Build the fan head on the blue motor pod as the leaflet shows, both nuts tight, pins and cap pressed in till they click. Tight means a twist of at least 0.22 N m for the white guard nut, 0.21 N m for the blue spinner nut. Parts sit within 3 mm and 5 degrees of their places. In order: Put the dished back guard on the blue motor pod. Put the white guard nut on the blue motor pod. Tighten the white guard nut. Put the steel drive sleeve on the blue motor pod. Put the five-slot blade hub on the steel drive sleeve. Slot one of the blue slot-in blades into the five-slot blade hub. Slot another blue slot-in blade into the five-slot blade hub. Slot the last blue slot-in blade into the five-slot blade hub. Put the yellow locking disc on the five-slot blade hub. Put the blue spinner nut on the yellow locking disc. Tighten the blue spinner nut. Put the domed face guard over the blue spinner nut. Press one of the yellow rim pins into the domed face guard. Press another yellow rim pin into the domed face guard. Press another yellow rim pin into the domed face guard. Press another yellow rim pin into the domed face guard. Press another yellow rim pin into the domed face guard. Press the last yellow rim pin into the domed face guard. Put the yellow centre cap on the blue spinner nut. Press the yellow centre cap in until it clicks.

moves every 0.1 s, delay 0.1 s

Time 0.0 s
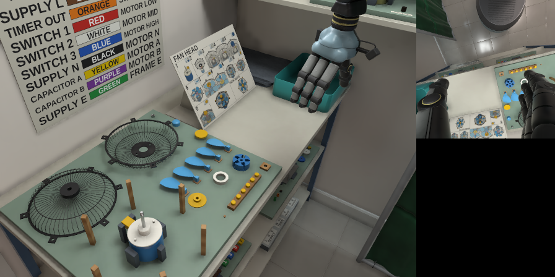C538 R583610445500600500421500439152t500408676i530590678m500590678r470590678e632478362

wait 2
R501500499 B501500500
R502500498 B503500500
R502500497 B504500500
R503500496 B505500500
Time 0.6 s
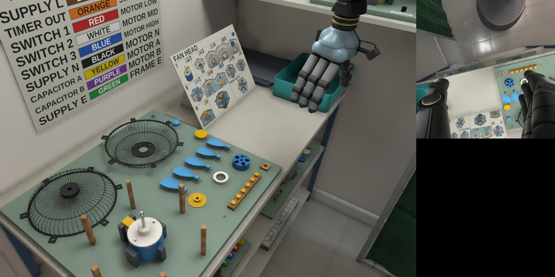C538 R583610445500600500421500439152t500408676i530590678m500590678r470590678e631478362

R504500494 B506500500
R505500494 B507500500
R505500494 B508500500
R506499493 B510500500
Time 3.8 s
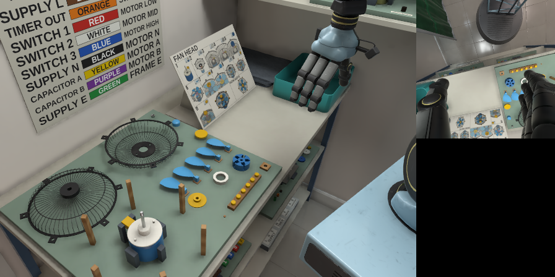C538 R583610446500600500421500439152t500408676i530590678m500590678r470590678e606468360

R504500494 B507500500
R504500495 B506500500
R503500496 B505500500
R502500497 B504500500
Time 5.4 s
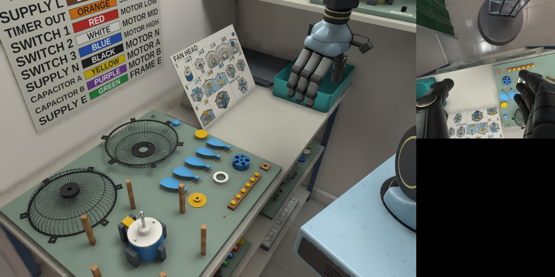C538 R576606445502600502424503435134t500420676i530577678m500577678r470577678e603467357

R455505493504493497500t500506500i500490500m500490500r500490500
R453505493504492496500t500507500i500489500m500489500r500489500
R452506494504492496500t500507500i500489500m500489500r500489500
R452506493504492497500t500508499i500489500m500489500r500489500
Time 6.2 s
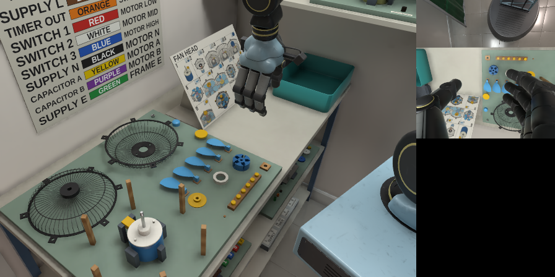C538 R534611438513598516442521421087t500438676i530549678m500549678r470549678e595469373

R452506493505492498500t500511500i500488500m500488500r500488500
R452506492505492498500t500510500i500488500m500488500r500488500e480510529
R453507493505492497500t500510500i500489500m500489500r500489500
R454506493505492497500t500511500i500495500m500495500r500495500
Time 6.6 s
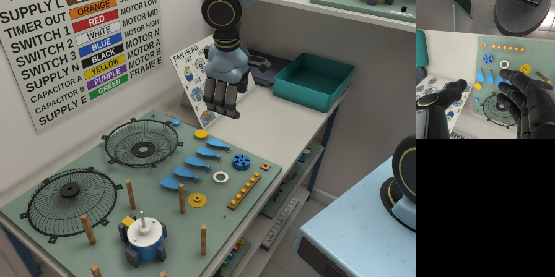C538 R517613436515596524451528418064t500449676i530536678m500536678r470536678e588472382

R452506492505492498500t500511500i500495500m500495500r500495500
R452506492505492499500t500512500
R453506493505492498500t500512500
R454506493506492498500t500505499i500496500m500496500r500496500
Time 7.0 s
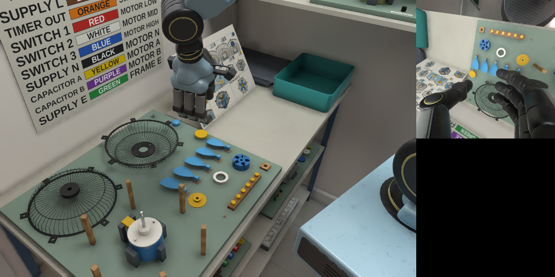C538 R496616432515594532462535415045t500462676i530530678m500530678r470530678e576478392

R453507492506492499500t500501500i500499500m500499500r500499500
R453506492506492499500t500502500i500501500m500501500r500501500
R454506493506492499500t500503500
R454508493506492499500i500501500m500501500r500501500
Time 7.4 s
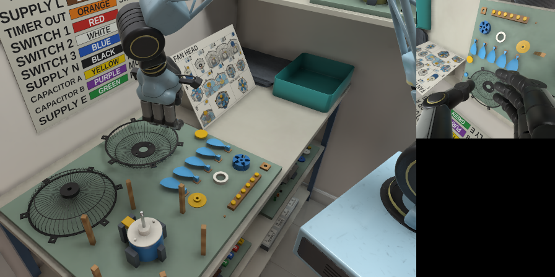C538 R476618429514590541473543414040t500466676i530529678m500529678r470529678e560485397

R454510493506492499500e464522507
R455513493506492499500
R456517494506492499500
R460523495506493500500
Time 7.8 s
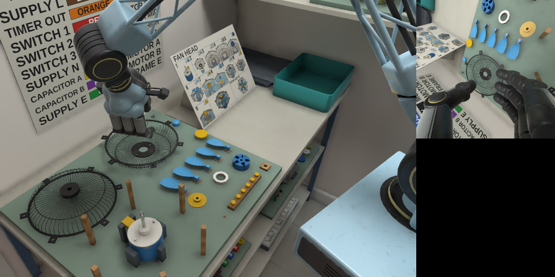C538 R457623427511586550483551416038t500468676i530530678m500530678r470530678e544495399

R466528497505494500500
R476535500503495500500
R485540502502496501500
R494544503e480524508
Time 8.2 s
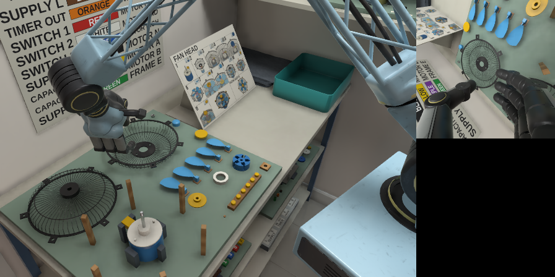C538 R443636426508583555490556418038t500468676i530530678m500530678r470530678e529506399

R500544504e482524510
R502542505
R502537504
R501531502
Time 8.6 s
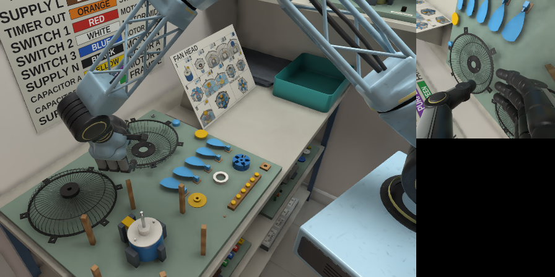C538 R442654427507583556491556418038t500468676i530530678m500530678r470530678e521517402

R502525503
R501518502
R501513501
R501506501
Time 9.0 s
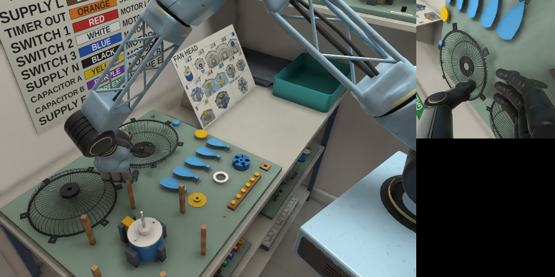C538 R443664428506583556491556418038t500468676i530530678m500530678r470530678e516523403

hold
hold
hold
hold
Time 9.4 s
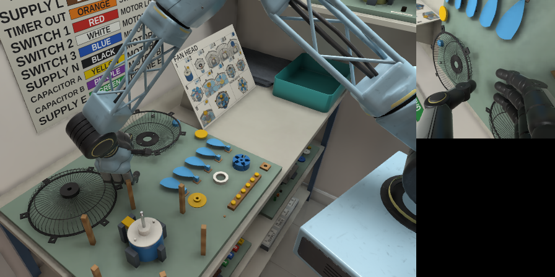C538 R443665428506583556491556418038t500468676i530530678m500530678r470530678e515524404

R501496507
R502492515
R503493526e509499513
R504498531e508503516
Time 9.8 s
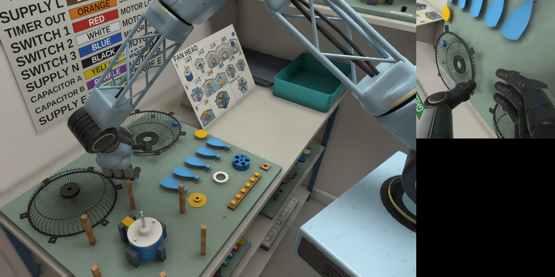C538 R443663432506583556491556418038t500468676i530530678m500530678r470530678e517523405

R503504527
R502506518
R501504508
hold
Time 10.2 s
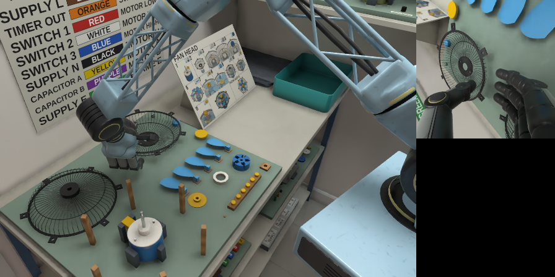C538 R444665443506583556491556418038t500468676i530530678m500530678r470530678e519525410

R501500500
hold
R500501500
R501505504
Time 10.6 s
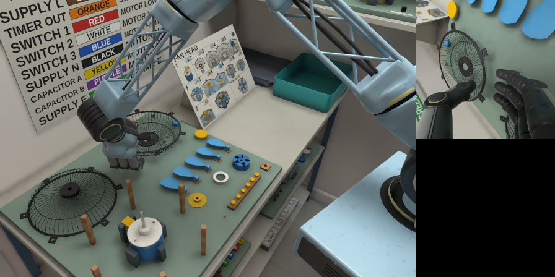C538 R444665443506583556491556418038t500468676i530530678m500530678r470530678e519524410

R502511509
R502514512
R502514513
R502512510
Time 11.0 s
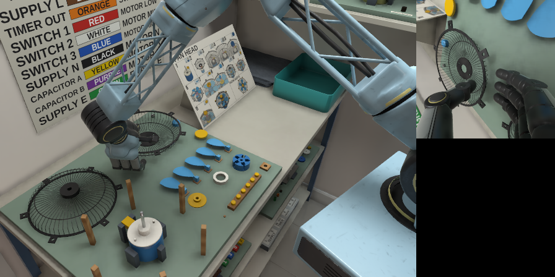C538 R445669446506583556491556418038t500468676i530530678m500530678r470530678e518527412

R502511507
R501507504500500500500
hold
R500499500
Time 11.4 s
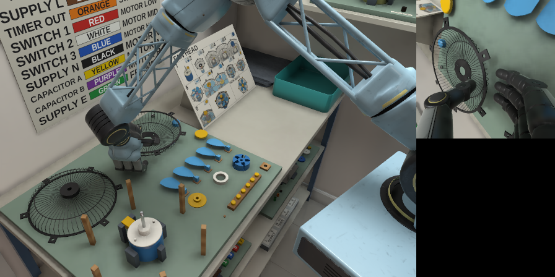C538 R445673449506583556491556418038t500468676i530530678m500530678r470530678e517530413

hold
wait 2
R500500500t500503500i500496500m500496500r500496500
R500501501t500505500i500495500m500495500r500495500
Ri500495500m500495500r500495500
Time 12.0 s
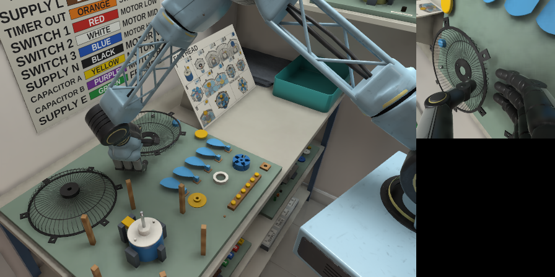C538 R445673449506583556491556418035t500469676i530528678m500528678r470528678e517530413

Rt500505500i500495500m500495500r500495500
Rt500505500i500495500m500495500r500495500
Rt500505500i500495500m500495500r500495500
Rt500505500i500495500m500495500r500495500
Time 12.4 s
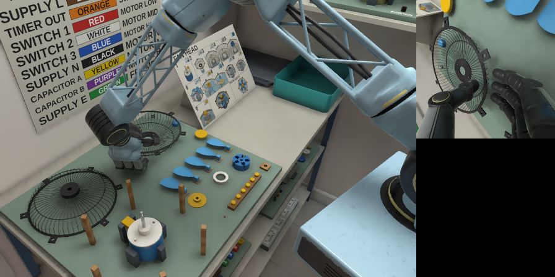C538 R445673449506583556491556418023t500475676i530522678m500522678r470522678e517530414

Rt500505500i500495500m500495500r500495500
Rt500505500i500495500m500495500r500495500
Rt500505500i500495500m500495500r500495500
Rt500505500i500495500m500495500r500495500
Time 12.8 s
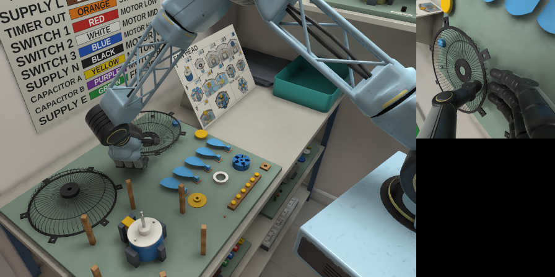C538 R445673449506583556491556418012t500481676i530516678m500516678r470516678e517530414

Rt500505500i500495500m500495500r500495500
Rt500505500i500495500m500495500r500495500
Rt500505500i500495500m500500499r500495500
Rt500505500i500496500r500496500
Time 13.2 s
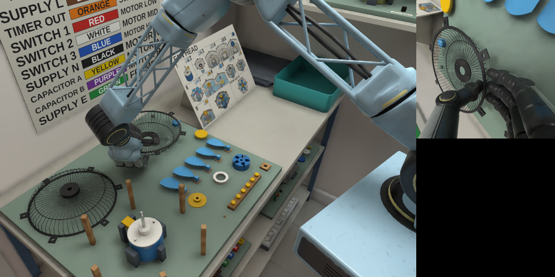C538 R445673449506583556491556418003t500486676i530510678m500512679r470510678e517530414

Rt500506497i500497498m500494498r500497498
Rt500513493i500493496m500490497r500493496
R500499500t500519490i500490495m500487496r500490495
R500495500m500489496
R500490500i500491496m500488496
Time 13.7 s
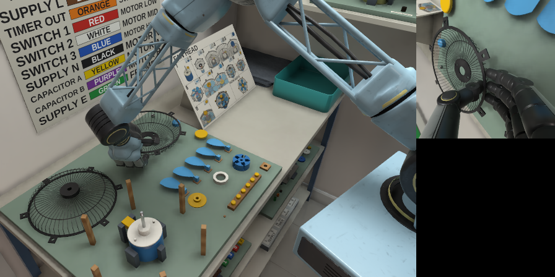C538 R445673449506583556491556418000t500488675i530507677m500510678r470507677e517530414

R501487500
R501486499
R500487499e505494500
R499489500
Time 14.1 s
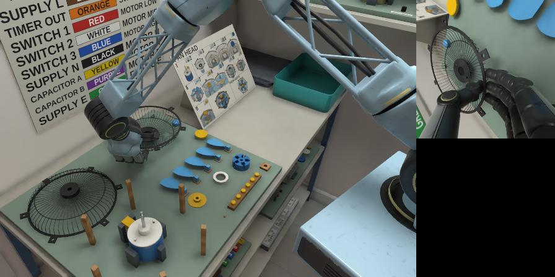C538 R445668449506583556491556418000t500488675i530507677m500510678r470507677e519527413

R500493501
hold
hold
hold
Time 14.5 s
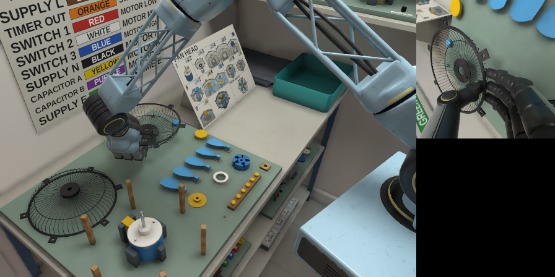C538 R445666449506583555491556418000t500488675i530507677m500510678r470507677e520526413

R501490498
R501478493
R503468480501500500500
R505466466
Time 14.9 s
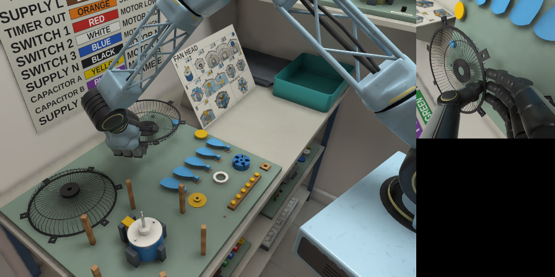C538 R446660447506583556491556418000t500488675i530507677m500510678r470507677e522523412

R507470452e508475478
R508475444e505478477
R508481440
R509484438500500499500t500519490i500493497m500488495r500493497
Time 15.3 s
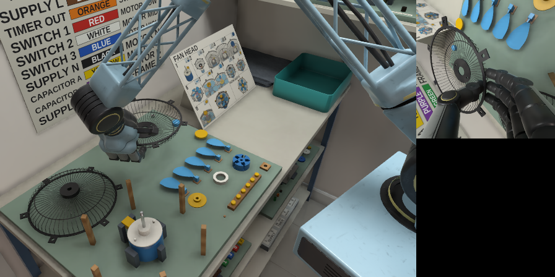C538 R449648427505583556491556418000t500488675i530507677m500510678r470507677e526512403

R509486436
R509486437
R509486438e498490475
R509486438500500499500e498492477
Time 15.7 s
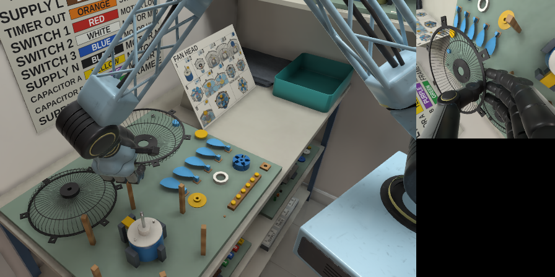C538 R453642400505583556491556418000t500488675i530507677m500510678r470507677e526505391

R509486438
R509486437
R509486436500500499500
R509486438
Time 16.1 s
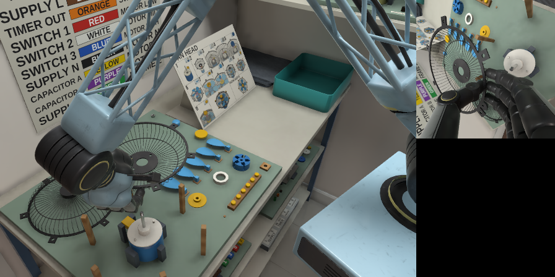C538 R457636374505583556492556418000t500488675i530507677m500510678r470507677e526501380

R509487438e496497476
R509488440500500500500m500487494
R508495447
R506503457
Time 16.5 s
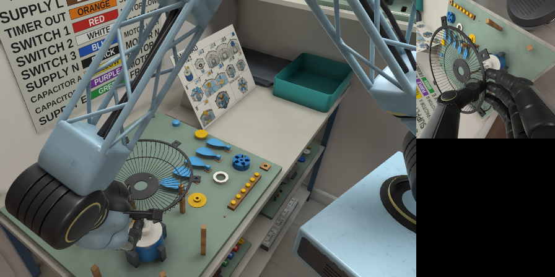C538 R462631346505583555492556417000t500488675i530507677m500510678r470507677e524499366

R504515472500500499500
R502525485
R501531495
R500531499e482518501
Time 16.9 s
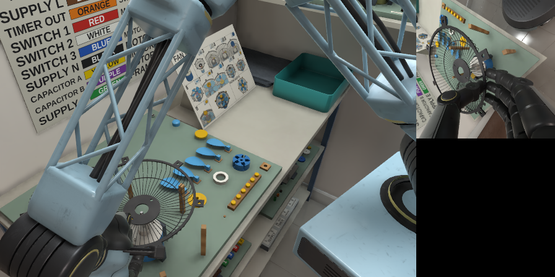C538 R463639338506583555493556417000t500488675i530507677m500510678r470507677e519503362

R500526500
R500519501
R501510500
hold
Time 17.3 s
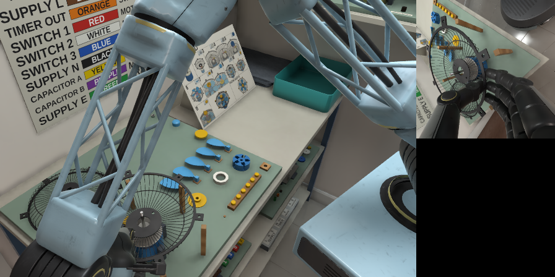C538 R463649338506583555492556417000t500488675i530507677m500510678r470507677e512510362

hold
hold
R500501500499499500500i500494498m500486494r500494498
R500503500498499501500
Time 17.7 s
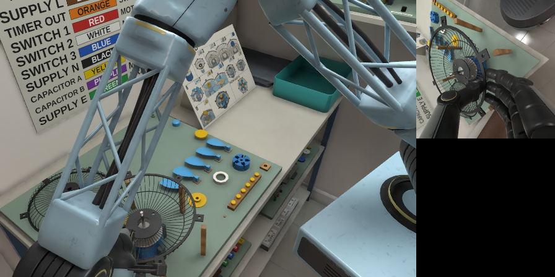C538 R463649338505583555493555417000t500488675i530507677m500510678r470507677e512511362

R501504500
R501504500
R501504500500500500500
R500503500
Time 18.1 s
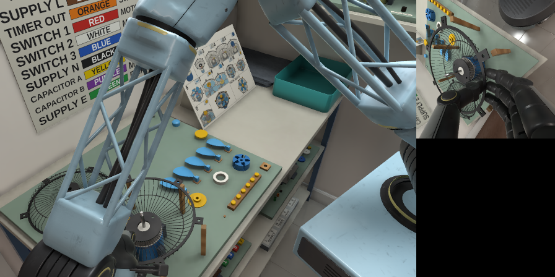C538 R463651338504584553493553416000t500488675i530507677m500510678r470507677e512511363

hold
R500501500
hold
hold
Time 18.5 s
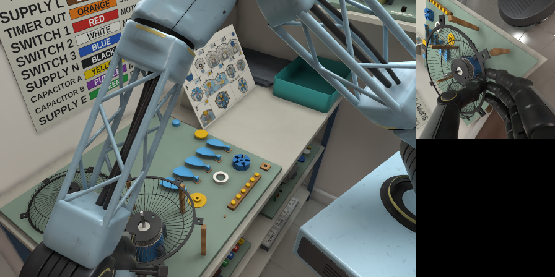C538 R463652338504585553493553416000t500488675i530507677m500510678r470507677e512511363

R501497501499500500500
R501494501498500500500
R501493501498500500500
R500494500498499500500
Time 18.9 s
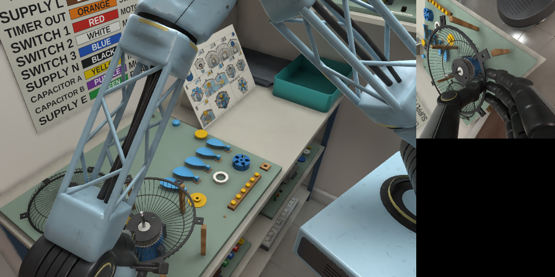C538 R463651338504586551493551415000t500488675i530507677m500510678r470507677e513510364

hold
R500498500500500500500
hold
hold
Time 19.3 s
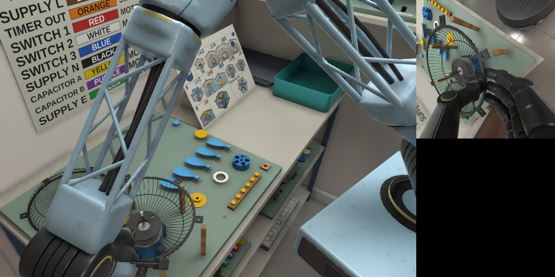C538 R463650338504587550493550414000t500488675i530507677m500510678r470507677e514509365

R500501501
R500502501501501500500
R500503500m500485493
R500503499
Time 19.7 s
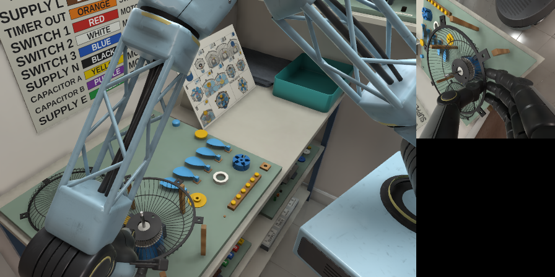C538 R463650338505586550492550414000t500488675i530507677m500510678r470507677e513509365

R500503500
R500503500
hold
R501500500
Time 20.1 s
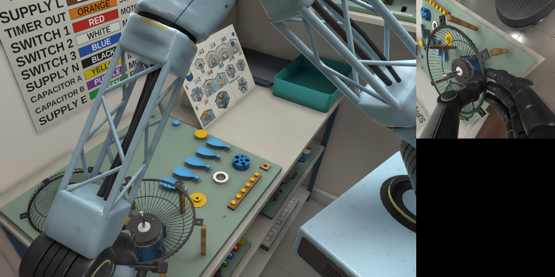C538 R463652338505586550492550414000t500488675i530507677m500510678r470507677e513510365

hold
hold
R500502500501500500500
R500504500
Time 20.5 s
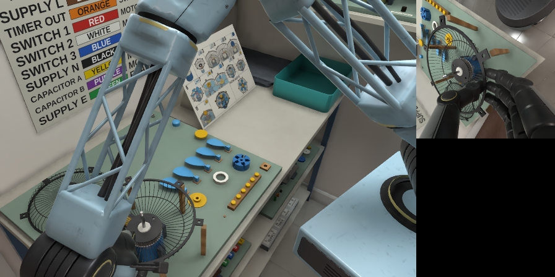C538 R463652338504586550492550414000t500488675i530507677m500510678r470507677e512511364

R500505500
R501505500
R501505500
R500504500
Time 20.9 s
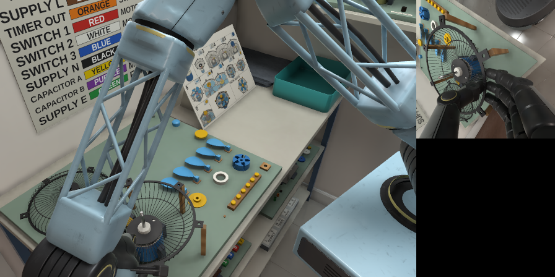C538 R463654338505586550492551414000t500488675i530507677m500510678r470507677e511512364

R500502500
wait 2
Ri500495498m500484492r500495498
R500500501t500514493i500496499m500488495r500496499
Rt500505498i500499500m500496499r500499500
R500499500t500499500i500501500m500501500r500501500
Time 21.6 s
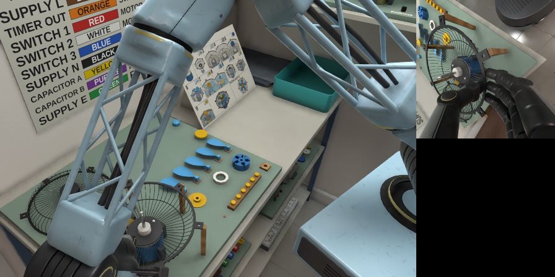C538 R463655338504586550492551414000t500488675i530507677m500510678r470507677e511513364

hold
Ri500501500m500501500r500501500
Rt500500499i500501500m500501500r500501500
Rt500498500i500503500m500503500r500503500
Rt500493500i500509500m500507500r500509500
R501499499t500488500i500512500m500510500r500512500
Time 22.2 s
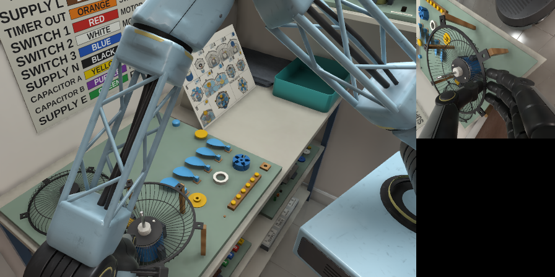C538 R463655338505586551492551414005t500485676i530510677m500513678r470510678e511513364

R500495497t500487500i500513500m500511500r500514500
R500491495t500488500i500513500m500511500r500513500
R500489494t500488500i500512500m500511500r500512500
R500489495t500488500i500512500m500512500r500512500
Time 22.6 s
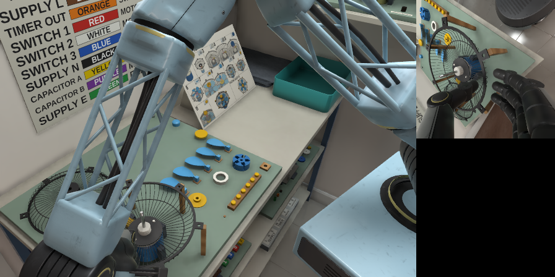C538 R463653336504586551492551414031t500471676i530526677m500526678r470526677e511512363

R500486497t500488500i500512500m500512500r500512500
R501481501t500490500i500510500m500510500r500510500
R505475509498499500500t500494500e518483512
R510473518497498500500e527476520
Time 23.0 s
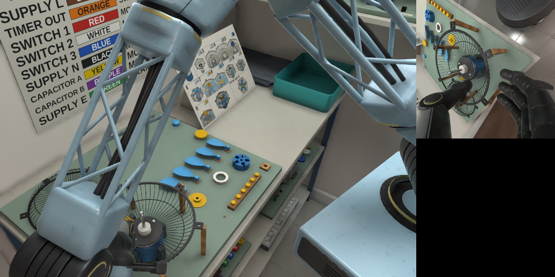C538 R463646336504586551493551414058t500458676i530539678m500539678r470539678e514508363

R518478532495496500500e535472526
R524487542493495500500m500501500e541471531
R527496548492495500500e542474533
R527501550492495500500e542475522
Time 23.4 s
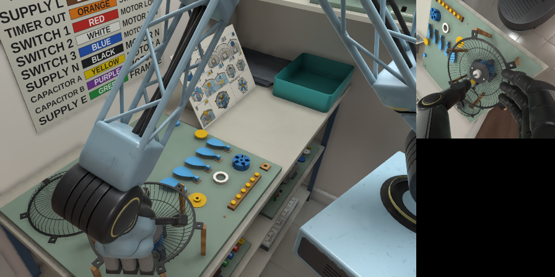C538 R471638350501590543498543410061t500457676i530541677m500541678r470541678e528497373

R528505550492494500500e543472503
R530506552492494499500e543472490
R531506554491494499500e539476488
R530506555491494499500e533481492
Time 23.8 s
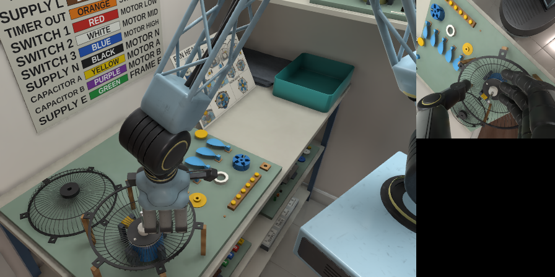C538 R483641372498595532506532406061t500457676i530541677m500541678r470541678e546485377

R529505553492494499500e525487497
R527505550493494499500e519492502
R526506548493495499500e514496507
R525506546493495499500e510498512
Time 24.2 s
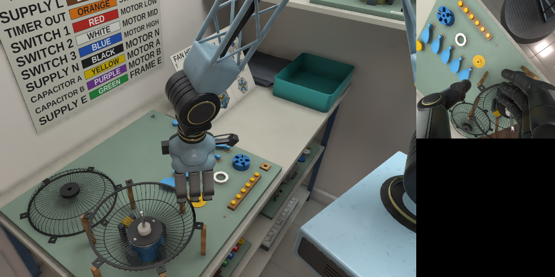C538 R496644396497598519516519403061t500457676i530541677m500541678r470541678e559479377

R524507544493495499500e508501516
R524509544493495498500e504504520
R525513545493494498500e500507524
R524519545494494498500e497512532
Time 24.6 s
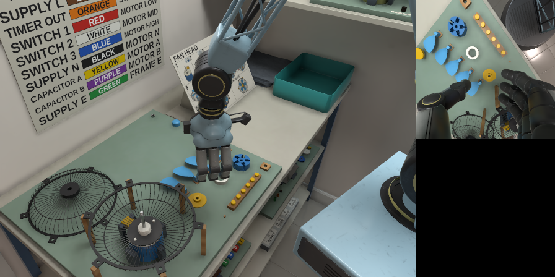C538 R504647412498600509522509403061t500457676i530541677m500541678r470541678e561480383

R523528543494495498500e495518543
R519534534495496498500
R512536521
R505531509499499500500
